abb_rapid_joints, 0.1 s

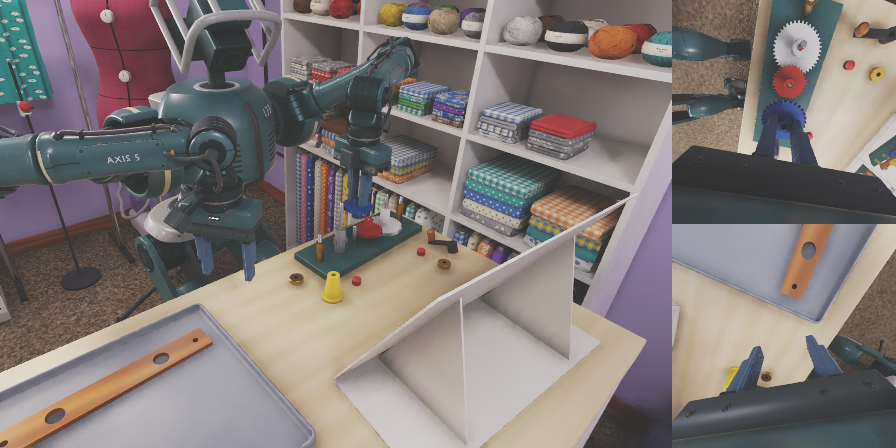R joints 130 63 -114 116 111 -93 -67, 382 -276 108, 0 1 -100, -89 -45 -1, 60. L joints 123 21 -104 98 121 -84 155, 409 37 126, -1 -1 -100, 99 -13 0, 19. Torso joints 278. Base. Camera 843 -606 520, -52 69 -51, 78 62 4
T_ROB_R: MoveAbsJ [130.5,62.6,-114.0,116.2,111.5,-93.1,-66.5], vmax, fine, tool0;
T_ROB_R: g_MoveTo 59.8;
T_ROB_L: MoveAbsJ [122.7,20.6,-103.7,98.0,120.6,-84.5,154.8], vmax, fine, tool0;
T_ROB_L: g_MoveTo 18.8;
Set_torso [278.1];
Set_base [0.0,0.0,0.0];

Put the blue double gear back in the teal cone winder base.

T_ROB_R: MoveAbsJ [130.5,71.3,-115.4,115.5,106.6,-96.7,-66.1], vmax, fine, tool0;
T_ROB_L: MoveAbsJ [122.0,20.8,-104.1,98.8,119.8,-83.5,155.1], vmax, fine, tool0;
T_ROB_L: g_MoveTo 0.0;
